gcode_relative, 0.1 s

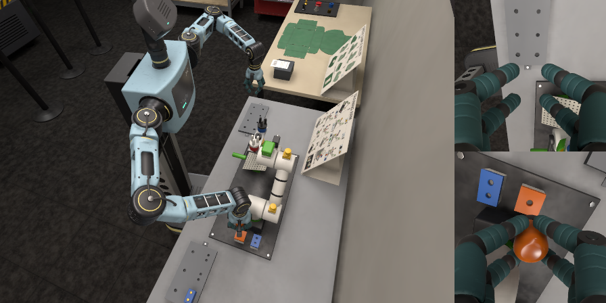R 397 -358 891, 0 0 -100, -98 -18 0, 3, tips 19 -9 129, 19 10 130, -19 14 130, -19 -12 130. L 349 330 1014, 1 0 -100, 99 -16 0, 21, tips 18 19 131, 19 -18 131, -19 -18 131, -19 18 131. Base. Camera 486 -736 1896, -17 58 -80, 98 21 -6

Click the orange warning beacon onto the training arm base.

T1 G91 G1 X0.5 Y-2.1 Z-5.2 A0.3 B0.1 C-0.1 S0.0
